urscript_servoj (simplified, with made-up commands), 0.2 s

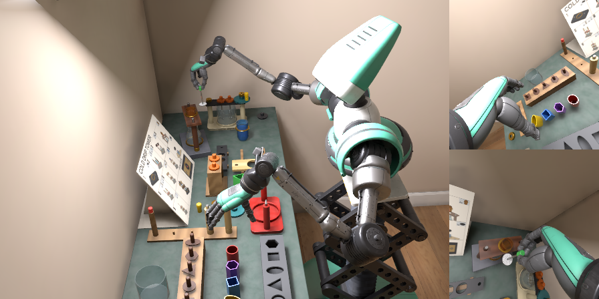R joints 71 50 -19 75 34 -97 23, 599 -501 320, -1 0 -100, 86 -51 -1, 5, tips 16 37 124, 24 58 126, 6 56 125, -10 43 56, -22 42 51. L joints 36 68 4 117 68 -94 24, 471 371 309, 0 0 -100, -100 0 0, 96, tips 15 12 123, 21 -106 124, 4 -106 125, -12 -107 122, -28 -104 102. Torso joints 230. Base. Camera 420 1414 1226, 4 -84 -54, -100 0 -8
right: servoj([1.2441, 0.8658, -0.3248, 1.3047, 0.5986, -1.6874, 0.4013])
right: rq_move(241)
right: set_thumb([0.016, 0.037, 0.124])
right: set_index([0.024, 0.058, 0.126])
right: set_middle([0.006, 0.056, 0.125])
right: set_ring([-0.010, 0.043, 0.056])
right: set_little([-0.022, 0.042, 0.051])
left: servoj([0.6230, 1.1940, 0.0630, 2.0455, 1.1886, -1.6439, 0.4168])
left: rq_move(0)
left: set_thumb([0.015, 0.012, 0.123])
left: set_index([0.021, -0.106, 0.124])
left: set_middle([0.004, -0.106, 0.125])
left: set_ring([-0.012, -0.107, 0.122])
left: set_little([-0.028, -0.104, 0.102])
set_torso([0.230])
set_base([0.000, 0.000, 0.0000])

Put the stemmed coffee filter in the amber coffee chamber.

right: servoj([1.3981, 0.7608, -0.3993, 1.0424, 0.5230, -1.5740, 0.3185])
right: rq_move(255)
right: set_thumb([0.017, 0.046, 0.121])
right: set_index([0.023, 0.053, 0.124])
right: set_middle([0.006, 0.052, 0.123])
right: set_little([-0.021, 0.042, 0.051])
left: servoj([0.6215, 1.1938, 0.0650, 2.0454, 1.1898, -1.6441, 0.4165])
